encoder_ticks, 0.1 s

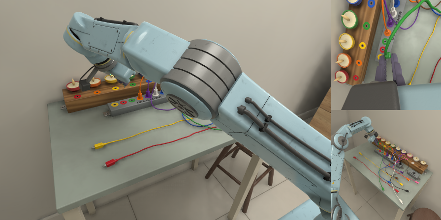R joints -48 55 -42 50 -25 92 58, 672 272 927, 27 -44 -86, -89 -46 -4, 11. Torso joints 374. Base. Camera 91 419 1244, 71 -38 -60, -45 -89 2
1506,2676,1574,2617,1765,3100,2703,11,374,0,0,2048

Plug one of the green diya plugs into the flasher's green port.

1507,2723,1554,2626,1738,3032,2721,0,374,0,0,2048
